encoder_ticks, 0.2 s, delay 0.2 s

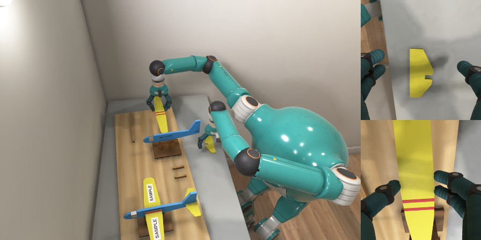R joints 139 128 -97 101 -78 102 23, 354 -563 123, 0 3 -100, -93 36 1, 44, tips 0 -36 146, 12 25 147, -12 25 147. L joints 142 -5 -76 79 -76 85 87, 239 -262 50, 0 0 -100, 89 -45 -1, 99, tips 0 59 145, 12 -56 146, -12 -58 147. Torso joints 329. Base. Camera 825 348 1022, -39 -60 -70, -84 54 1
3635,3507,946,3197,1163,3212,2314,44,0,-36,146,12,25,147,-12,25,147,3666,1988,1187,2943,1179,3019,3035,99,0,59,145,12,-56,146,-12,-58,147,329,0,0,2048

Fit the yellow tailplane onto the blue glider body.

3635,3507,945,3197,1163,3212,2313,30,0,-34,146,12,24,147,-12,23,147,3665,1973,1182,2926,1176,3015,3031,73,0,49,145,12,-37,136,-12,-41,141,329,0,0,2048
